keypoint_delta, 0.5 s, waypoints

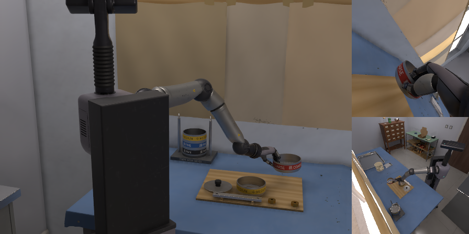R 420 703 1760, 46 87 18, 81 -49 33, 0, tips 14 34 104, 18 48 105, 3 43 104, -10 43 102. Base. Camera 800, 0 27 96, 100 0 0

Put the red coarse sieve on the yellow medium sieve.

R350457577488502513486502517t500516493i499491497m500497498r500497499 B500500500
